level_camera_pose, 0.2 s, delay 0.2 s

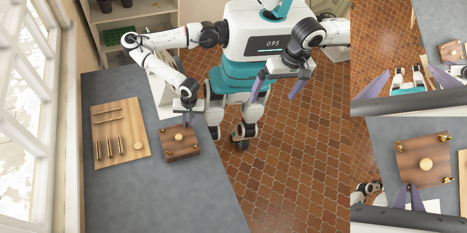R 50 883 559, 0 100 0, -100 0 6, 13. L 337 604 492, 0 100 0, -100 0 -8, 128. Base. Camera 1769, -1 83 56, 100 1 0
R512721390500600500400500506013 L584651373500600500400500492128 B500500500

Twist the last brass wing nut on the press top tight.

R512721390500600500400500509036
